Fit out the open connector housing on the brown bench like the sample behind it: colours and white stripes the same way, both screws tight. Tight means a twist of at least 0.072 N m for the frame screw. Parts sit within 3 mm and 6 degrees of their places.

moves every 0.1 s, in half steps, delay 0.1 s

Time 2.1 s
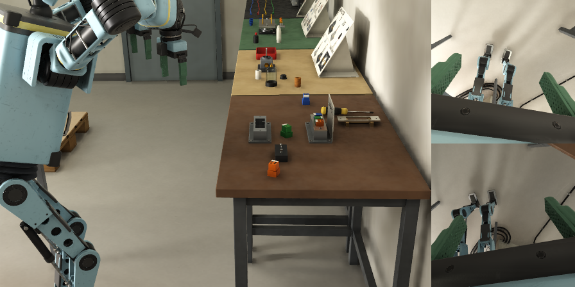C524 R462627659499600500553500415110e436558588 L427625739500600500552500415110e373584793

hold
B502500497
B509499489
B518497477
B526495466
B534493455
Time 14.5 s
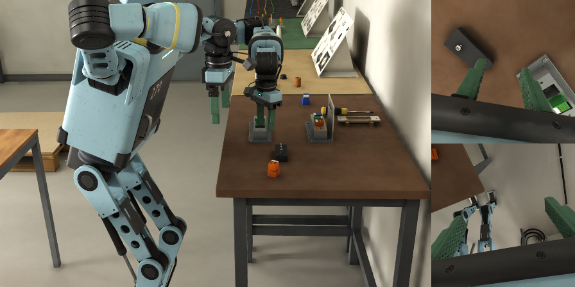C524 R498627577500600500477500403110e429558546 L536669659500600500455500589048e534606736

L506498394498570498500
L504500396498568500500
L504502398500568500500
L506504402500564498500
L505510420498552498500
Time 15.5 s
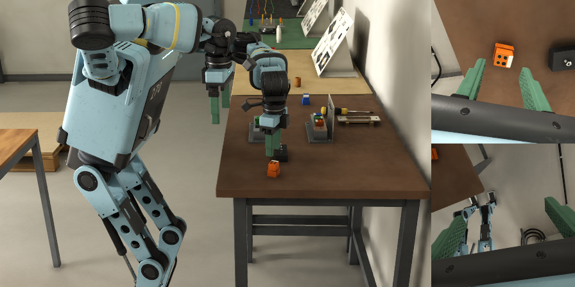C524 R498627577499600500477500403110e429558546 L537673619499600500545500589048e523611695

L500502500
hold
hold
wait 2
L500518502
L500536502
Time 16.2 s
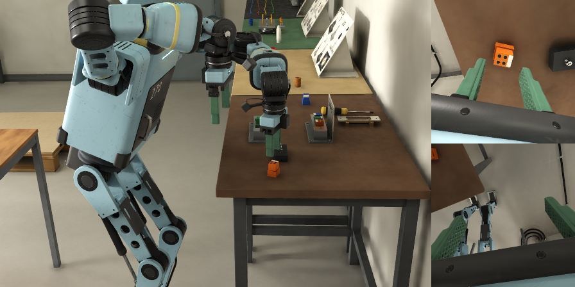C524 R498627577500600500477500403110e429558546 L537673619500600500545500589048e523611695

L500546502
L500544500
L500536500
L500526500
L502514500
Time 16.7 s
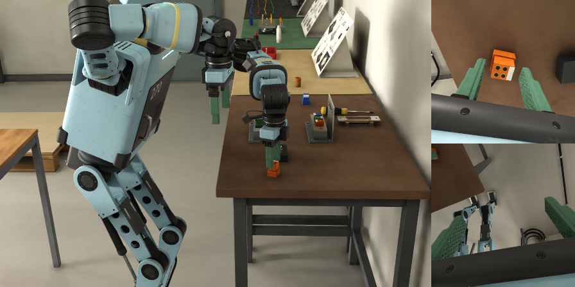C524 R498627577499600500477500403110e429558546 L537684619499600500545500589048e522617694

hold
hold
L500500500500500500460
L500500500500500500460
L500500500500500500460
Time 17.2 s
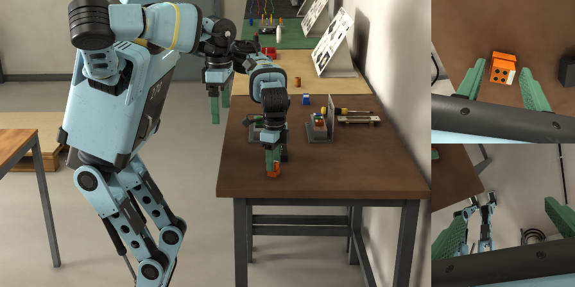C524 R498627577500600500477500403110e429558546 L537685619500600500545500589043e522618694

L498500500500500500472
L500498500
L500488500
L500474500
L500460500
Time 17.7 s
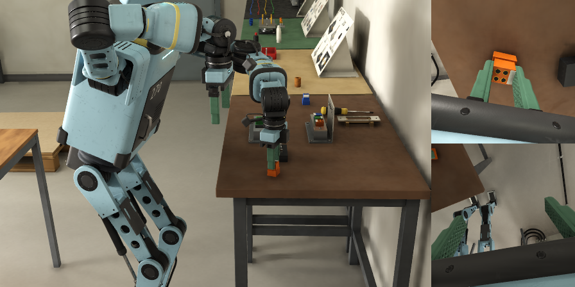C524 R498627577499600500477500403110e429558546 L537684619500600500545500589027e522618694

L502452500e504468502
L500456500
L498470500
L498486500
hold
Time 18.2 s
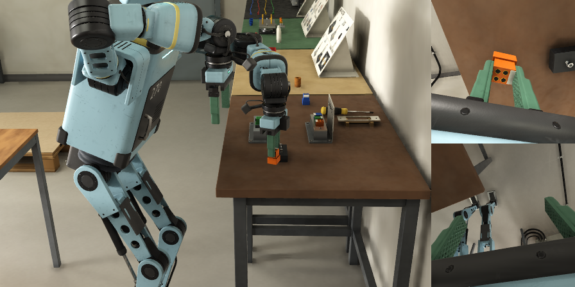C524 R498627577499600500477500403110e429558546 L537674619500600500545500589027e523612695

hold
hold
L500498518500486500500
L497496540500470500500
L497492568500452500500
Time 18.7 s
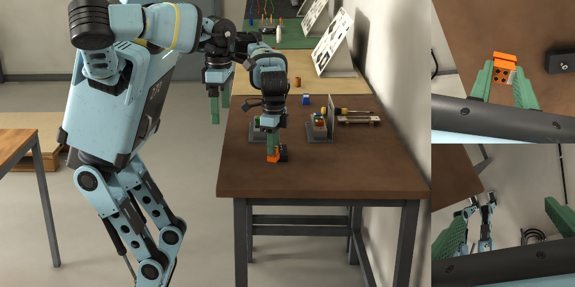C524 R498627577500600500477500403110e429558546 L537673622500600500539500592027e524611697

L496492590500436500500e536486591
L494490602500426500500e532484603
L492490606500422502500e526488604
L494490606502420502500e518490606
L494490608502420502500e510490606
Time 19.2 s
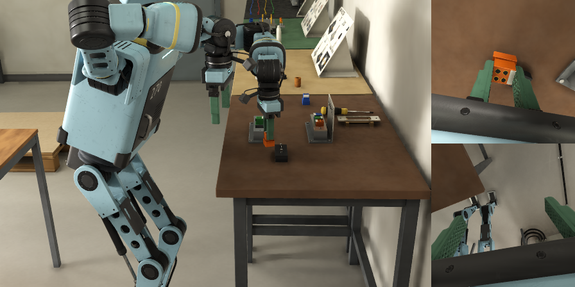C524 R498627577499600501477500403110e429558546 L536671647500600499476501597027e533608721

L494488608502420500500e502488606
L492490610502420500500e496490606
L492490608500420502500e488492606
L494488606500420502500
L494490604502424502500
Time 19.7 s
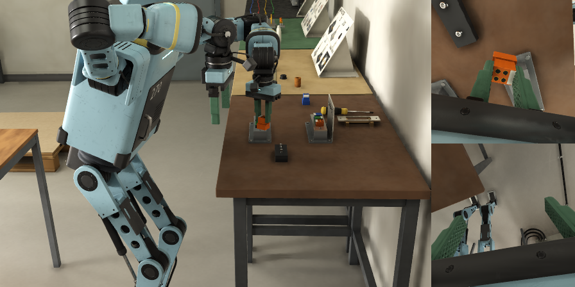C524 R498627577500600501477500403110e429558546 L534668676500600499417501555027e533605750

L494494596502430500500
L497500570502448500500
L497508542500468500500
L498508518500484502500
hold
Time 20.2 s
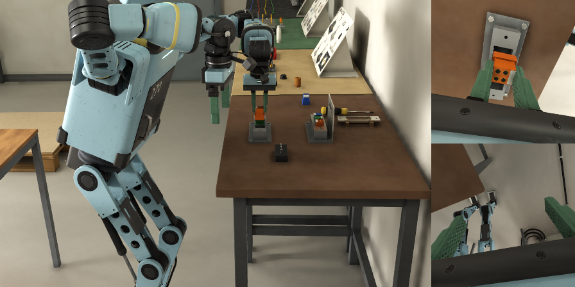C524 R498627577500600500477500403110e429558546 L533668695500600499401500510027e526606771

L500500500502500500500
hold
L500504500
L502516500
L504530500
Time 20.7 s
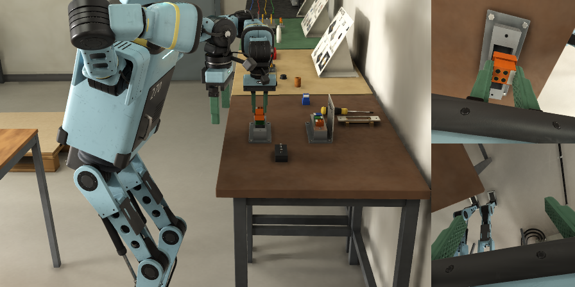C524 R498627577500600500477500403110e429558546 L533668695500600500400500509027e526606771

L504534500e500510500
L500530500
L500522498
L500518500
L500518500
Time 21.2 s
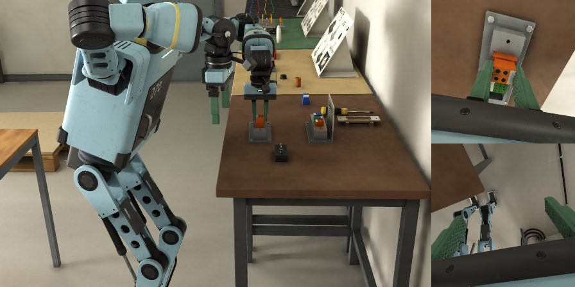C524 R498627577499600500477500403110e429558546 L534676695500600500400500509027e526609771

L500524500
L500522500
L500514500
hold
hold
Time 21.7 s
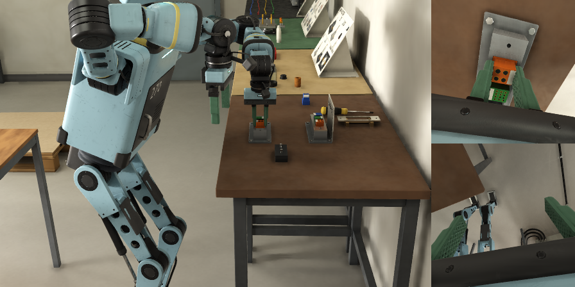C524 R498627577500600500477500403110e429558546 L534680695500600500400500509027e526612770

hold
L500506502500500500515
hold
hold
hold
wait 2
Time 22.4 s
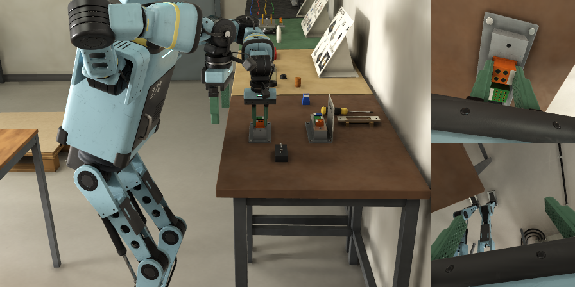C524 R498627577499600500477500403110e429558546 L534680695500600500400500509027e526612771

L500500500
hold
L500488500
L500470500
L506456508500496500506
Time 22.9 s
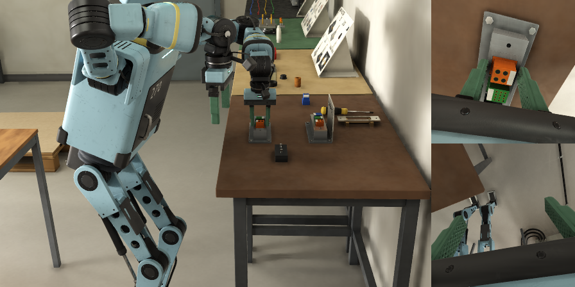C524 R498627577500600500477500403110e429558546 L534680695500600500400500509042e526612771

L514452520500488500500
L527462544500476500500
L545478569500462500500e469484557
L557492587500454502500e463490561
L558498591500452500500e461496557
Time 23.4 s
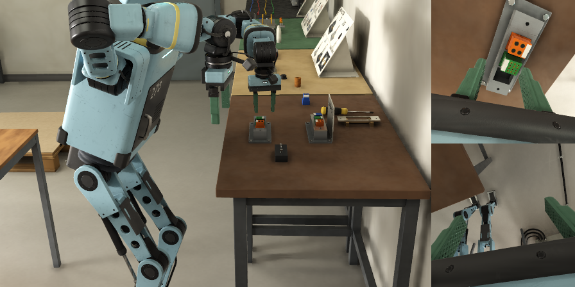C524 R498627577500600501477500403110e429558546 L540670704500600500400500492048e522607779

L558498591500452500500e461500551
L558500591500452500500e465500543
L558500591502450500500e469500535
L558500591502450500500e473502530
L560498591500452498500e478500524
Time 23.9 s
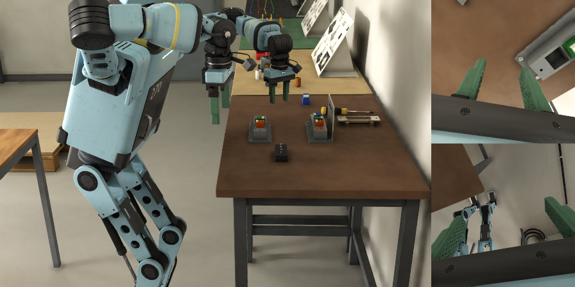C524 R498627577499600500477500403110e429558546 L556670728499600500414499449048e512606792

L558502591500452500500e482502518
L559498589502452500500e490500510
L556500591502452500500e494500506
L556502591502452498500e496502504
L558498591502452498500e504500496
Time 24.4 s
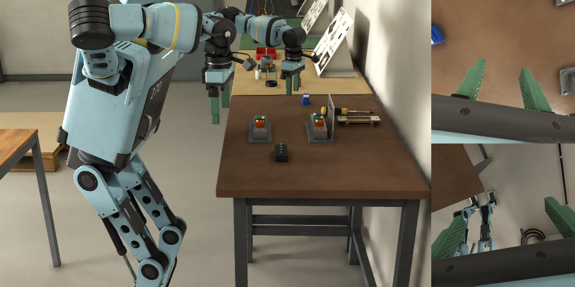C524 R498627577499600500477500403110e429558546 L572670753499600500446499416048e508607796

L557502589502452500500e510502488
L557504585500454498500e520504482
L549510571500462498500
L531522547502476500500
L516520520502488498500
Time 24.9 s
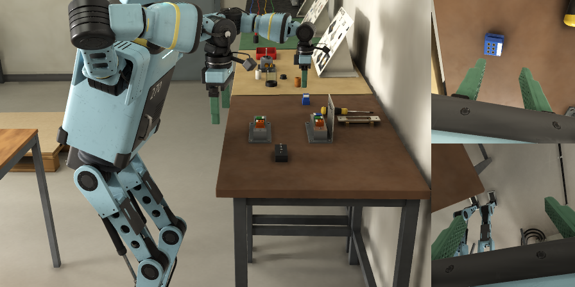C524 R498627577499600500477500403110e429558546 L586671776500600499486499401048e512608793

L506512506
hold
hold
hold
hold
hold
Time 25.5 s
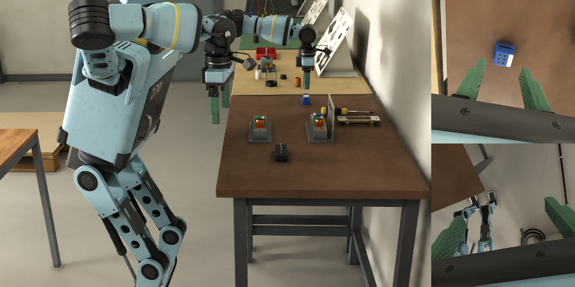C524 R498627577500600500477500403110e429558546 L589673779500600500491500400048e513609792

L500498498
hold
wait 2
L502518500
L502534500
L500544500
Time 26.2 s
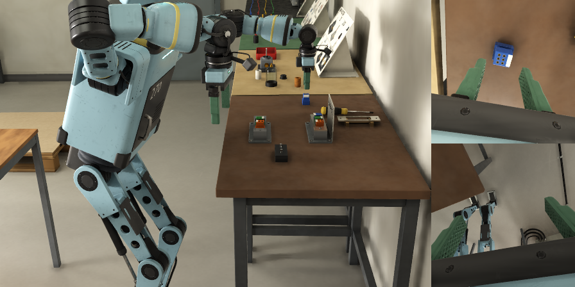C524 R498627577500600500477500403110e429558546 L589674779500600500491500400048e513609791

L500544500
L500538502
L500526500
L500514500
hold
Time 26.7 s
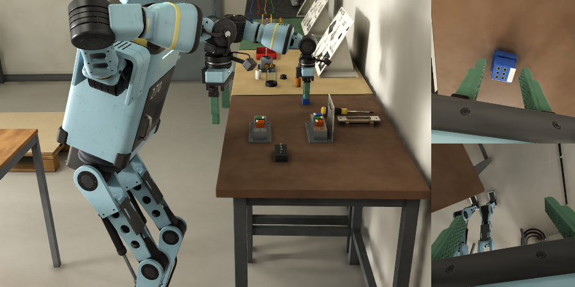C524 R498627577499600500477500403110e429558546 L589685779500600500491500400048e514613790

hold
L500500500500500500460
L500500500500500500460
L500500500500500500460
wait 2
L500500500500500500465
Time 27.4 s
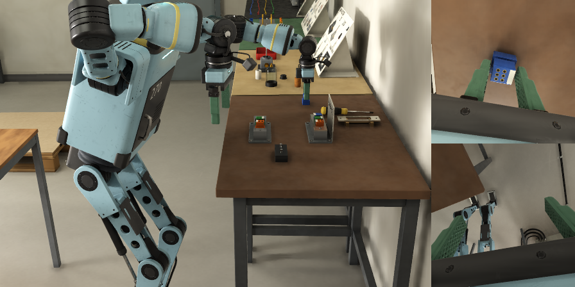C524 R498627577500600500477500403110e429558546 L589685779500600500491500400029e514614790

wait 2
L500498500
L500488500
L500474500
L500458500
L500450500
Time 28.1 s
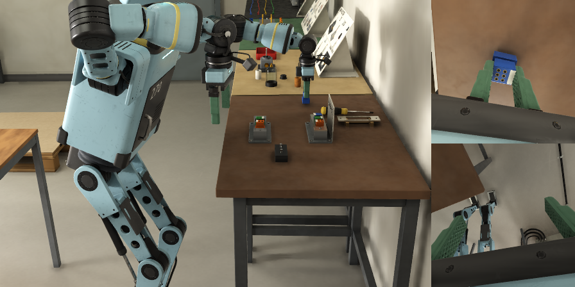C524 R498627577499600500477500403110e429558546 L589683779500600500491500400027e514613791

L500458500e502478502
L500470500
hold
L500496500
hold
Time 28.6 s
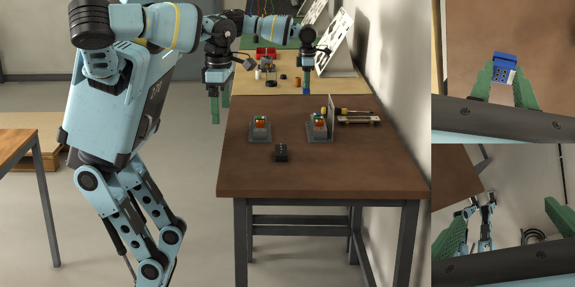C524 R498627577499600500477500403110e429558546 L589673779500600500491500400027e513609792

hold
L500490498
L500480500
L500474500
L500478500
L500488500
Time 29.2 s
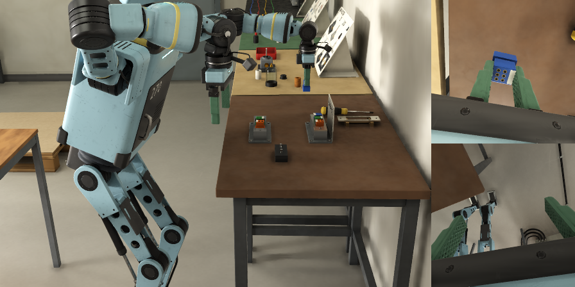C524 R498627577500600500477500403110e429558546 L589670779501600500491500400027e513607792

hold
hold
hold
B500502497
B499506493
B497510488
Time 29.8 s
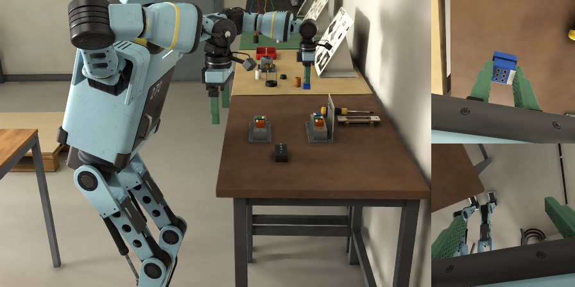C524 R498627577500600500477500403110e429558546 L589668778500600500491500400027e513607792

B495514484
B494518479
B493521475
B492524471
B491528467
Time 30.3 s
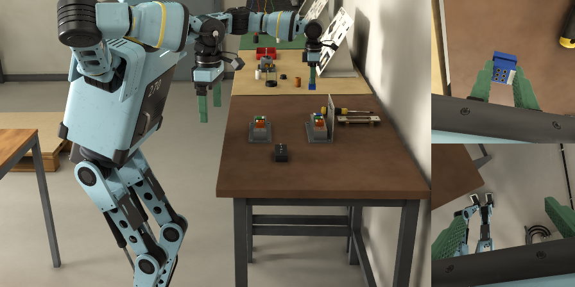C524 R490627581500600501470500405110e419558555 L595668776500600500484500401027e520607794

B490531464
B489533461
B489535459
B489537457
B489538456
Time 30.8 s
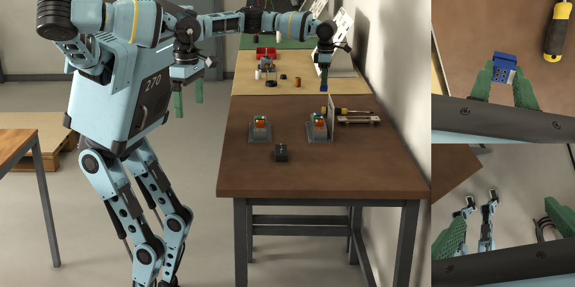C524 R476627591500600501457500410110e401558574 L606668769500600500471500404027e535607798

B488538455
B488539454
B488539454
B489538455
B489537456
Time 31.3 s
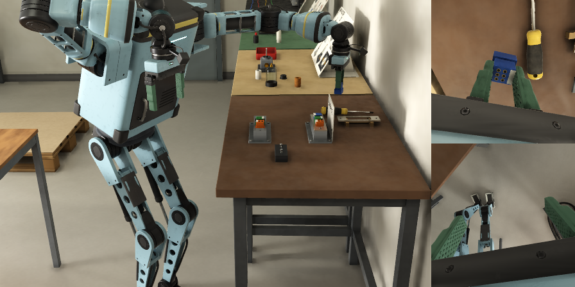C524 R460627605500600501443500418110e384558602 L619668759500600500455500411027e553607799

B489536457
B489534460
B490532463
B490530465
B491527468
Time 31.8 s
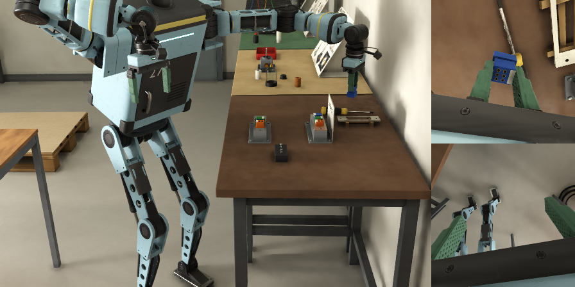C524 R448627620500600501430500428110e372558629 L629668747500600500441500419027e570607797

B493523472
B494519477
B495516481
B496512486
B497508490
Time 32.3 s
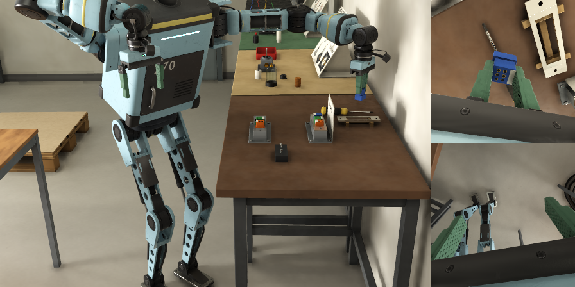C524 R441627631500600501424500435110e367558647 L634668739500600500434500425027e581607795

B498504495
hold
hold
hold
hold
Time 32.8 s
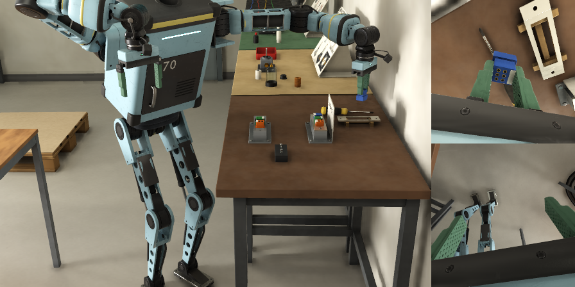C524 R440627633500600501422500437110e366558650 L635668738500600500432500427027e582607794

L498500500
L480500496500506500500
L458498489500512500500
L430496481500518500500
L406496474500524502500
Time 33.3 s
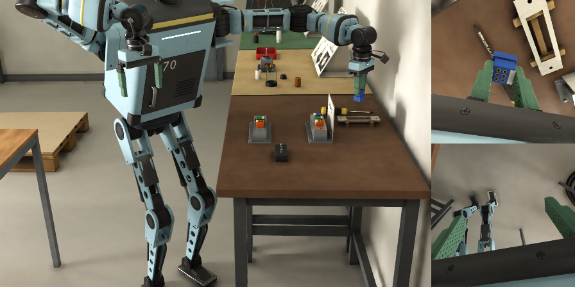C524 R440627633500600501422500437110e366558650 L631668737501600500429500430027e582607797

L396496470500528502500
L394496470500528502500
L394498472500528502500e498492510
L392498472500528502500
L392496470500528502500
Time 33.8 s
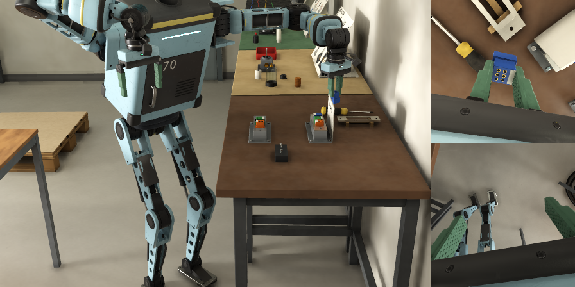C524 R440627633500600501422500437110e366558650 L604667729501600500414501449027e581606804

L392498470500528502500
L394496470500528502500
L394496472500528502500e505494468
L392498472500528502500e505492458
L394496472500528500500
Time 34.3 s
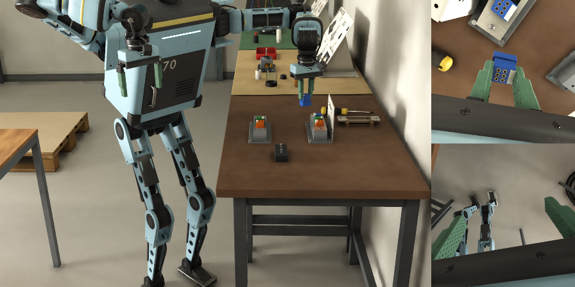C524 R440627633500600501422500437110e366558650 L575666722500600499404500473027e582606799

L396496470500528500500
L396496470500528502500
L396496472500528502500e497494426
L402498474500526500500
L426506481500520500500
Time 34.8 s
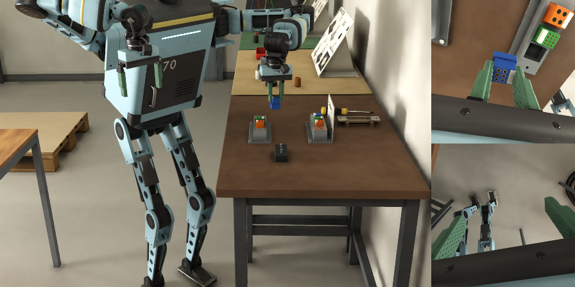C524 R440627633500600501422500437110e366558650 L546665714500600500400500499027e582605783

L454512487500512502500
L480510496
hold
L500500500500500500500
hold
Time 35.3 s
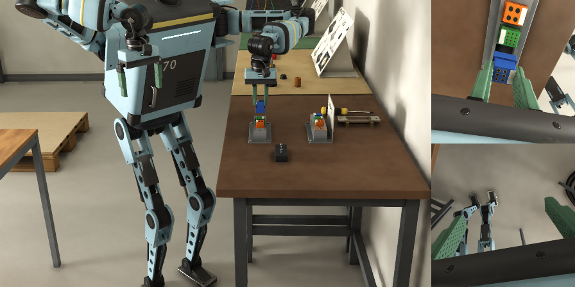C524 R440627633500600501422500437110e366558650 L535667712500600500400500509027e581606774

L500502498
L500516498
L498532498
L498536498
L498532500
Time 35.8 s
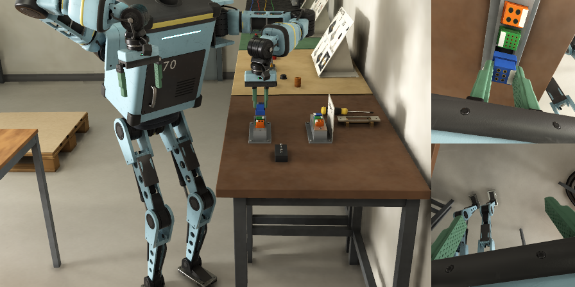C524 R440627633500600501422500437110e366558650 L535671711500600500400500509027e581607773

L498524500
L500518500
L500520500
L500526498
L500522498
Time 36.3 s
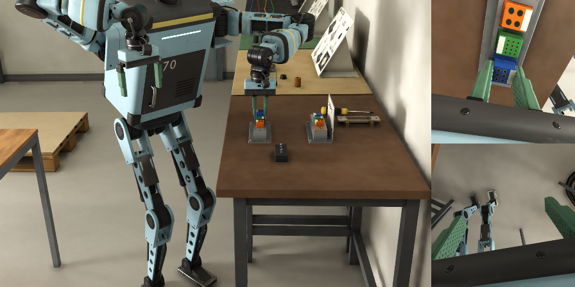C524 R440627633500600501422500437110e366558650 L535677711500600500400500509027e581611772

L500514500
Le500496498
hold
hold
hold
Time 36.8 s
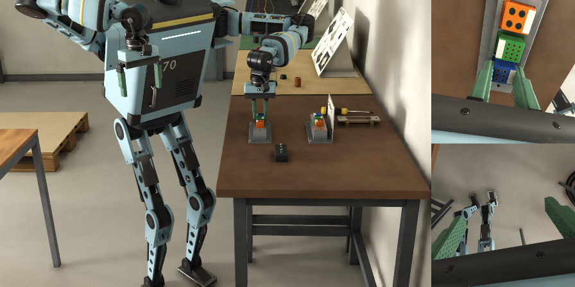C524 R440627633500600501422500437110e366558650 L535680711500600500400500509027e581612772

L500504498500500500515
hold
hold
hold
L500488502
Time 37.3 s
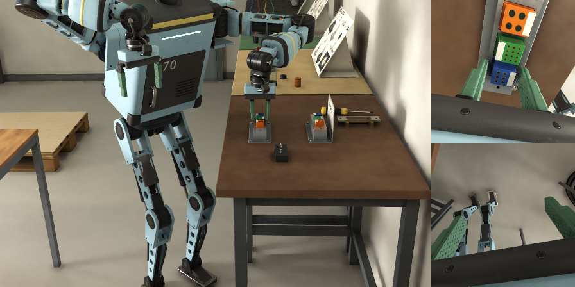C524 R440627633500600501422500437110e366558650 L535681711500600500400500509042e581612771

L500470502
L502446500500498500500
L506422500
L524416502500488500524
L554424505500474500500
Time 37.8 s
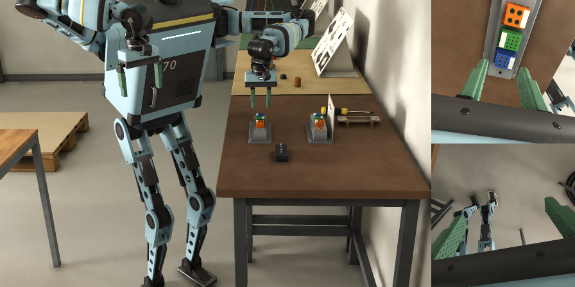C524 R440627633500600501422500437110e366558650 L536667711500600500400500508042e581607773

L580444507502462500500e505470552
L596462508500454500500e503478554
L604478508500450500500
L606488510500448500500
L608492510500448500500
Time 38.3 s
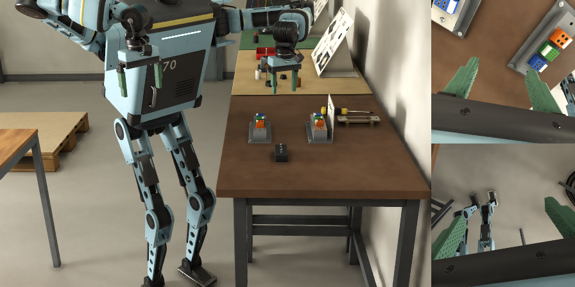C524 R440627633500600501422500437110e366558650 L559656713500600500405500468066e582601786

L608498510500448500500
L606502510500448498500
L606502510502448498500e500498508
L608500510502448498500e500496500
L608500510500448498500e500498496
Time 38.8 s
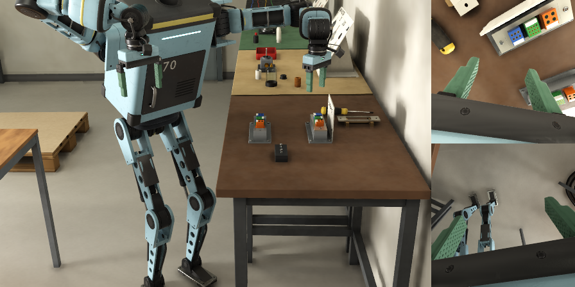C524 R440627633500600501422500437110e366558650 L588655716499600500432500427066e582602793

L606506510500448498500e500502490
L606514510500450498500e500504480
L604522508500450498500
L600534508500452498500
L582556507500460498500
